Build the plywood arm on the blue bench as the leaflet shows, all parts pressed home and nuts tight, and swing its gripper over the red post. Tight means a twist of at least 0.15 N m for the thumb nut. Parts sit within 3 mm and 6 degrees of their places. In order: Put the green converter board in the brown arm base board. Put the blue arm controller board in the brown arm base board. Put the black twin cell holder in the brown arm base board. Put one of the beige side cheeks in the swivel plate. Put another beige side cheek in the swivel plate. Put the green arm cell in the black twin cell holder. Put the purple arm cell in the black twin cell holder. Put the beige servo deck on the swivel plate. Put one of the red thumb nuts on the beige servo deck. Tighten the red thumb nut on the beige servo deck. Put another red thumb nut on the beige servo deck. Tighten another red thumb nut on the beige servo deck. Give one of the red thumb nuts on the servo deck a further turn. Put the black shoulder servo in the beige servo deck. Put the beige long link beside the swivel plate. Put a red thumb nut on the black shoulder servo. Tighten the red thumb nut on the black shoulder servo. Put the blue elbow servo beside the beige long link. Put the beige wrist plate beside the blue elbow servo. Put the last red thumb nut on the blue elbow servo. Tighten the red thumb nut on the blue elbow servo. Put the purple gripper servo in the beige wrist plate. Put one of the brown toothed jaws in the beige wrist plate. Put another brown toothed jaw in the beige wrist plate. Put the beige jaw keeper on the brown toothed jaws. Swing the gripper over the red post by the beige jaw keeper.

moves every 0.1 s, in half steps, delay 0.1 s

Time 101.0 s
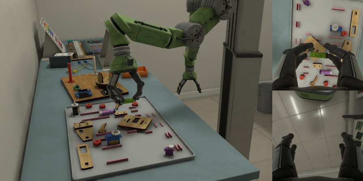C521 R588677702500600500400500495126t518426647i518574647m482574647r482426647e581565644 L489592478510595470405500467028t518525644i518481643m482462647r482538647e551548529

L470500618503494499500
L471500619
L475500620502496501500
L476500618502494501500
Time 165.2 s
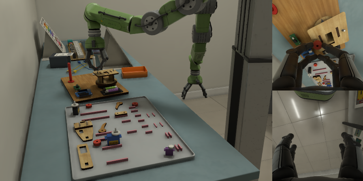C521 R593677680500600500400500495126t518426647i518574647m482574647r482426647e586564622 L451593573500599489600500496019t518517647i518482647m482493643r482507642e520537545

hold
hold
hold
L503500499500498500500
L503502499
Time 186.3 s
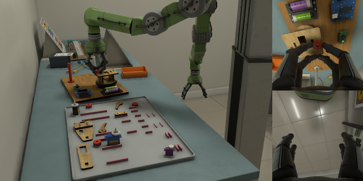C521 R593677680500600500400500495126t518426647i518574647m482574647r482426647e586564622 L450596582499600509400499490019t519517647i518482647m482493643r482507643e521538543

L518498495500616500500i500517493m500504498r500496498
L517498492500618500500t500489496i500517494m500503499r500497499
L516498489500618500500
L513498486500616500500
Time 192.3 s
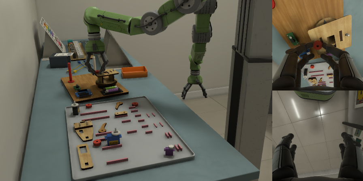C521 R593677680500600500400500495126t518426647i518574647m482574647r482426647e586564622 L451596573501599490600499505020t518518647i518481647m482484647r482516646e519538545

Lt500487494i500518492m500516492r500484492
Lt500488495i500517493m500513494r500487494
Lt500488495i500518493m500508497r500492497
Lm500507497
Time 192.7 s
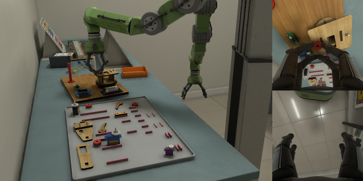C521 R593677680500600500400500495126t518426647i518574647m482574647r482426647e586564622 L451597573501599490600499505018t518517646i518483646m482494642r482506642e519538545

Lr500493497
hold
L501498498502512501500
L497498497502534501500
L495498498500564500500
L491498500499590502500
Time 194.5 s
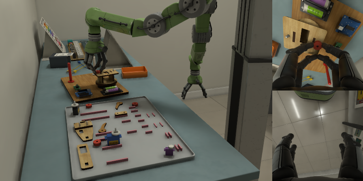C521 R593677680500600500400500495126t518426647i518574647m482574647r482426647e586564622 L448597581493600508418499443018t518517646i518483646m482494642r482506642e522540543

L517498501500614500500
L519498497500614500500
L518498495500612500500
L515498491500612500500
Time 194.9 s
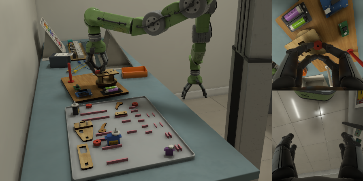C521 R593677680500600500400500495126t518426647i518574647m482574647r482426647e586564622 L452597581501600510402499522018t518517646i518483646m482494642r482506642e521538543

L514498489500612500500
L513498486500612500500
L509498484498612499500
L507498484498612499500
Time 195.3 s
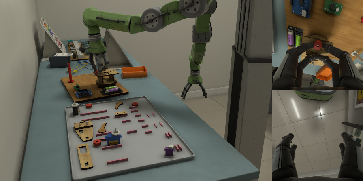C521 R593678680500600500400500495126t518426647i518574647m482574647r482426647e586564622 L454597579508600505449499586018t518517646i518484646m482494642r482506642e520534543

L506498483500612500500
L501498483500612500500
L499498487500588500500
L501498492500544500500
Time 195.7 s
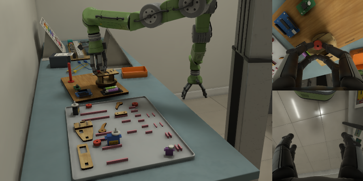C521 R593677680500600500400500495126t518426647i518574647m482574647r482426647e586564622 L455597576509600497527500596018t518517646i518483646m482494642r482506642e519530544

L502498496500512500500
hold
hold
Lt500493498i500509497m500504499r500496499
L503500497t500499500i500501500m500501500r500499500
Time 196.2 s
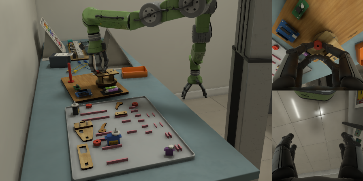C521 R593677680500600500400500495126t518426647i518574647m482574647r482426647e586564622 L455597576509600496538500593018t519517646i518483646m482494642r482506642e519529545

L503500497501500503500t500501500i500499500m500499500r500501500
Lt500502500i500499500m500498500r500502500
L501494498t500502500i500498500m500498500r500502500
L501484498t500503500i500497500m500497500r500503500
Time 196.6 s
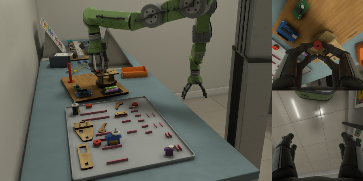C521 R593677680500600500400500495126t518426647i518574647m482574647r482426647e586564622 L455597576508600497538500593022t519519647i518481646m482492643r482508643e519530544

L501466498t500507500i500492500m500488502r500513502
L503456499t500506500i500494500m500486503r500514503
L503468499m500487503r500513503
L503488497t500501500m500492502r500508502
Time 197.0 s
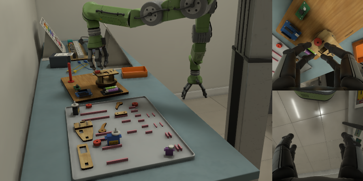C521 R593677680500600500400500495126t518426647i518574647m482574647r482426647e586564622 L454590576508600497538500593034t519526647i518475646m482481645r482519645e519528544

Lm500495501r500505501
hold
hold
L500498485500482500500
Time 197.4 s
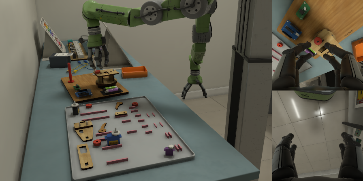C521 R593677680500600500400500495126t518426647i518574647m482574647r482426647e586564622 L455590576508600497538500593035t519526647i518475646m482475646r482525646e519527544

L498496471499464502500
L495498458500450504500
L493498451500442504500
L493498451498438504500
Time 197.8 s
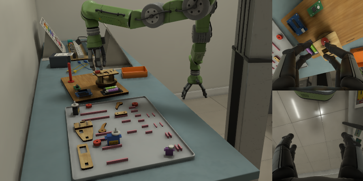C521 R593677680500600500400500495126t518426647i518574647m482574647r482426647e586564622 L453589570507600499510500599035t519526647i518475646m482475646r482525646e520530541

L493498451498438504500
L493500451501436503500
L493498451501436503500
L494498449499438502500
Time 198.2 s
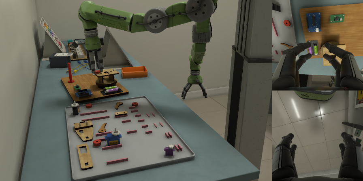C521 R593677680500600500400500495126t518426647i518574647m482574647r482426647e586564622 L451589559504600502464500593035t519526647i518475646m482475646r482525646e522534535

L494498449502438501500
L493498451502438501500
L492498450502438501500
L492498450502438501500
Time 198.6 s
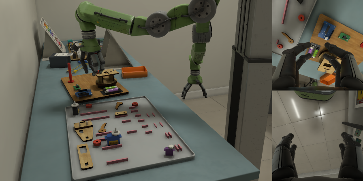C521 R593677680500600500400500495126t518426647i518574647m482574647r482426647e586564622 L450589549502600504426499568035t519526647i518475646m482475646r482525646e523537530

L493498451503438499500
L494498454503438499500
L495498456503438499500
L497500463503438499500
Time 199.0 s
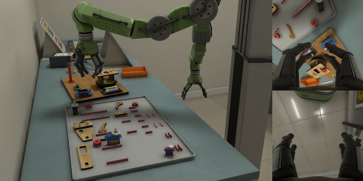C521 R593677680500600500400500495126t518426647i518574647m482574647r482426647e586564622 L448589539500600507404498528035t519526647i518475646m482475646r482525646e523539525

L497502468504438500500
L496504470505440498500
L497514468503446497500
L496548465503468499500
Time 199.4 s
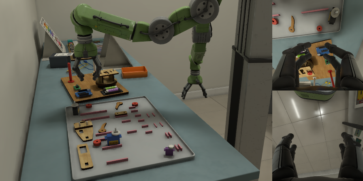C521 R593677680500600500400500495126t518426647i518574647m482574647r482426647e586564622 L447590533497599510401499483035t519526647i518475646m482475646r482525646e524542521

L496582465
L497580477500498500500
L500558491
L503532499
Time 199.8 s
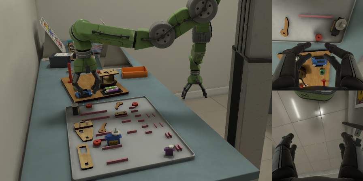C521 R593677680500600500400500495126t518426647i518574647m482574647r482426647e586564622 L445604527498599510404500473036t519526647i518475646m482475646r482525646e524545518

hold
hold
hold
hold
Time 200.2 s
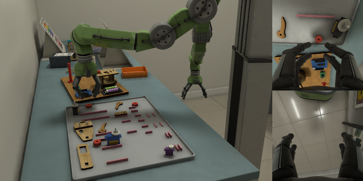C521 R593677680500600500400500495126t518426647i518574647m482574647r482426647e586564622 L446607527497599510404500473036t519526647i518475646m482475646r482525646e525546518

L499510497
L499522497500502500500
L499530497
L501532498
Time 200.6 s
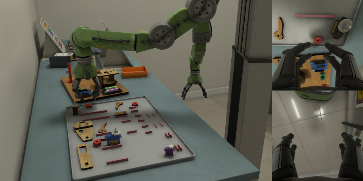C521 R593677680500600500400500495126t518426647i518574647m482574647r482426647e586564622 L445610527497599510403500474036t519526647i518475646m482475646r482525646e524546518

L501526498
L503522499
L503518499
L503514499
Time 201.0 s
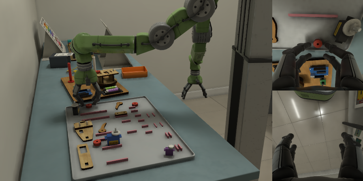C521 R593677680500600500400500495126t518426647i518574647m482574647r482426647e586564622 L445616527497599510403500474036t519526647i518475646m482475646r482525646e524547518

L501506498
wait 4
L502500501
L502502501
hold
hold
Lt500494500i500505500m500505500r500495500
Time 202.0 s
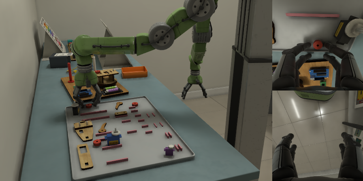C521 R593677680500600500400500495126t518426647i518574647m482574647r482426647e586564622 L445617527497599510403500474036t519526647i518474646m482475646r482525646e523547518

Lt500489500i500511500m500510500r500490500
Lt500496499i500505499m500505499r500495499
Lt500491497i500515496m500513496r500487496
Lt500487495i500523492m500520492r500480492
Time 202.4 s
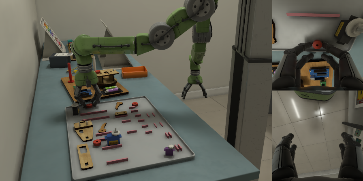C521 R593677680500600500400500495126t518426647i518574647m482574647r482426647e586564622 L445617527497599510403500474025t519519646i518478646m482482646r482518646e523547518

Li500521493
Lm500512496
Lt500488496r500493498
hold
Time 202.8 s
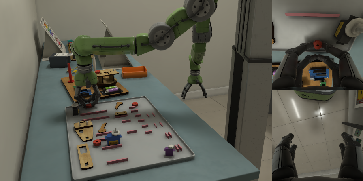C521 R593677680500600500400500495126t518426647i518574647m482574647r482426647e586564622 L445618527497599510403500474018t519517646i518483645m482494642r482506642e523547518

Lt500487495
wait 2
L503496499
L503492499
L501484498
L501476498
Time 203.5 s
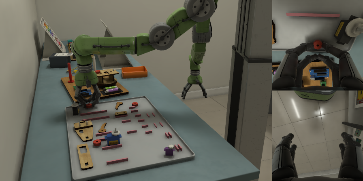C521 R593677680500600500400500495126t518426647i518574647m482574647r482426647e586565622 L445617527497599510403500474018t519517646i518483646m482494642r482506642e524547518

L503458499
L502438501t500489496i500515495m500504498r500496498
L500428500t500491497i500513496m500502499r500498499
L500428500t500489496i500515495m500504498r500496498
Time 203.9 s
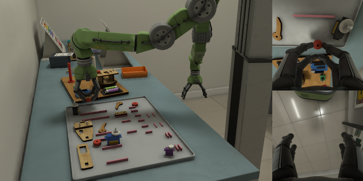C521 R593677680500600500400500495126t518426647i518574647m482574647r482426647e586564622 L445609527497599510403499474018t519517646i518483646m482494642r482506643e524546518

L501438498t500488495i500518493m500506497r500494497
L503452499m500507497r500493497
L503474499
Lt500490496i500515494m500504498r500496498
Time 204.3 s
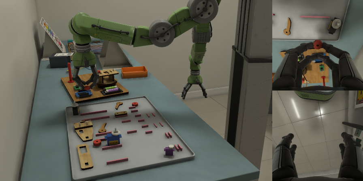C521 R593677680500600500400500495126t518426647i518574647m482574647r482426647e586564622 L445596527497599510403499474018t519517646i518483646m482494642r482506642e524544518

Lt500494498i500509497m500499501r500502501
Lt500495498i500507497m500497501r500504501
Li500507498r500503501
hold
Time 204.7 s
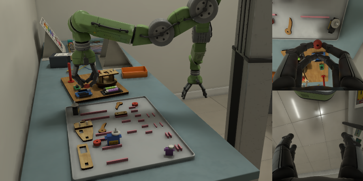C521 R593677680500600500400500495126t518426647i518574647m482574647r482426647e586564622 L445595527497599510403500474019t519517646i518482646m482493643r482508643e523543518

hold
L510476513
L516458529500496500500
L517464536499476497500i500510497m500501500r500499500
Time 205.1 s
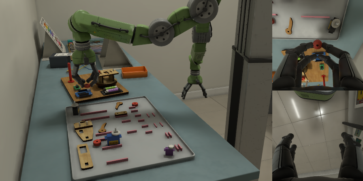C521 R593677680500600500400500495126t518426647i518574647m482574647r482426647e586564622 L446593528497599510403500474019t519517646i518482646m482491643r482509643e524543519

L516484533498454495500t500493498i500512496m500503499r500497499
L514494528498442495500t500492497i500514495m500505498r500495498
L513498525498436495500t500490496i500515494m500506497r500494497
L515498531498432495500t500488495i500517493m500506497r500493497
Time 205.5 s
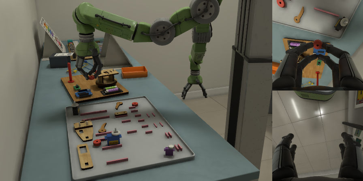C521 R593677680500600500400500495126t518426647i518574647m482574647r482426647e586564622 L449589535497600508414501448018t519517646i518482646m482493643r482507643e525544522

L519500537498432495500t500487495i500518493m500508497r500492497
L522500543495434496500m500507497
L523498546495434496500r500493497
L523498546497432497500
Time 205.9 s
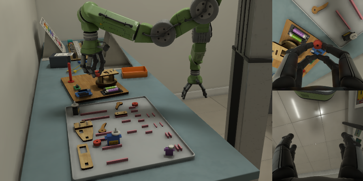C521 R593677680500600500400500495126t518426647i518574647m482574647r482426647e586564622 L452589543497600504449502414018t519516646i518483646m482494642r482506643e527546526

L522500545498432499500
L522500545498432499500
L522500545496434498500
L522498545496434500500
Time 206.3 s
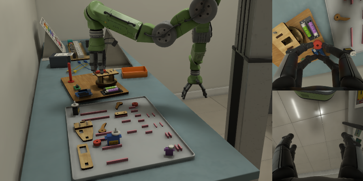C521 R593677680500600500400500495126t518426647i518574647m482574647r482426647e586564622 L456589553497600500497500400018t519516646i518483646m482494642r482506643e529547531

L523498546497432501500
L523498546497432501500
L523498546497432501500
L522498545497432503500
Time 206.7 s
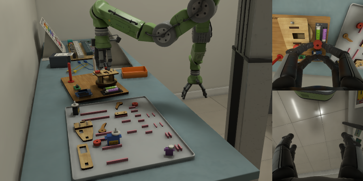C521 R593677680500600500400500495126t518426647i518574647m482574647r482426647e586564622 L461589563498600496545498411018t519516646i518483646m482494642r482506643e531548536

L521500542498434505500
L518500534498434505500
L515498526498432505500
L513498521498432505500
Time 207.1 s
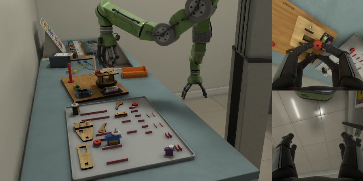C521 R593677680500600500400500495126t518426647i518574647m482574647r482426647e586564622 L465589572497600493582498443018t519516646i518483646m482494642r482506643e532548541

L513500521498438505500
L515504531498460504500
L520510539499484502500
L516516527t500490496i500516494m500504498r500496498
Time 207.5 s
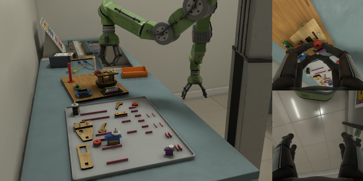C521 R593677680500600500400500495126t518426647i518574647m482574647r482426647e586564622 L467589577498599490598500481018t519516646i518483646m482494642r482506643e532548545

L507518510t500494498i500509497m500499501r500502501
L503510499t500495498i500507497m500497501r500504501
L502502496i500507498r500503501
L502500496t500495498
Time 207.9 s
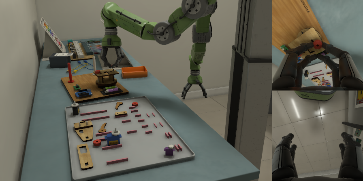C521 R593678680500600500400500495126t518426647i518574647m482574647r482426647e586564622 L469593581498599489598500483019t519517646i518482646m482493643r482508643e533548546

hold
hold
L503498499500498500500
hold
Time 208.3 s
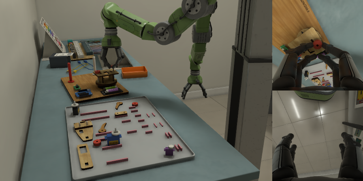C521 R593677680500600500400500495126t518426647i518574647m482574647r482426647e586564622 L469593581498599489598500482019t519517646i518482646m482491643r482509644e533548546

L501500498
L502504496
L502506496501498498500
L502504496
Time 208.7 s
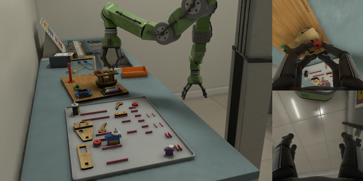C521 R593677680500600500400500495126t518426647i518574647m482574647r482426647e586564622 L469593581498599489599500483019t519517646i518482646m482491643r482509644e533548546

L501504498
L501506498
L501506498
hold
